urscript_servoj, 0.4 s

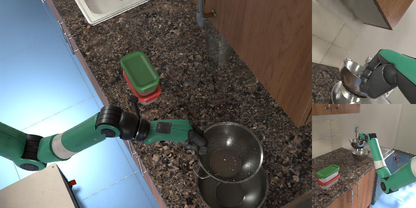R joints 31 27 106 -8 -63 6, 717 -398 247, 43 -34 -84, 65 -52 55, 0, tips 22 50 152, 30 68 155, 5 69 155. Camera 442 -855 1385, 18 48 -86, 88 -47 -8
servoj([0.5484, 0.4678, 1.8556, -0.1310, -1.1037, 0.1038])
rq_move(255)
set_thumb([0.022, 0.050, 0.152])
set_index([0.030, 0.068, 0.155])
set_middle([0.005, 0.069, 0.155])

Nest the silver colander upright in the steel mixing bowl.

servoj([0.6575, 0.4577, 1.7611, 0.0337, -0.9808, -0.0322])
rq_move(254)
set_thumb([0.025, 0.076, 0.141])
set_index([0.029, 0.050, 0.146])
set_middle([0.006, 0.059, 0.150])
